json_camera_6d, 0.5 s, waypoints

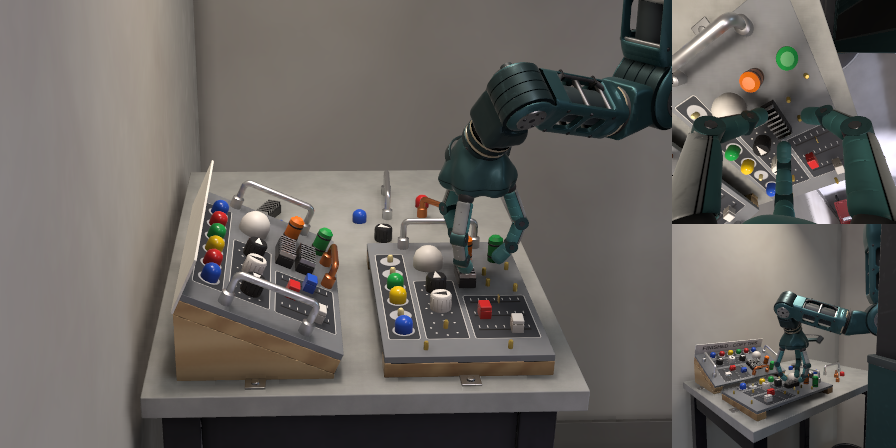R 182 38 1468, 1 92 40, 53 33 -78, 44, tips 0 -30 152, 26 15 152, -27 15 152. Base. Camera 1546, 1 -92 -40
{"arm": {"position": [0.182, 0.038, 1.468], "rotation": [0.845, -0.221, 0.487, 0.535, 0.331, -0.777], "gripper": 0.044, "thumb": [0.000, -0.030, 0.152], "index": [0.026, 0.015, 0.152], "middle": [-0.027, 0.015, 0.152]}, "base": [0.000, 0.000, 0.000]}

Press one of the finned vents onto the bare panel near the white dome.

{"arm": {"position": [0.178, 0.038, 1.468], "rotation": [0.845, -0.221, 0.487, 0.535, 0.331, -0.777], "gripper": 0.029, "thumb": [0.000, -0.022, 0.152], "index": [0.019, 0.011, 0.152], "middle": [-0.019, 0.011, 0.152]}, "base": [0.000, 0.000, 0.000]}
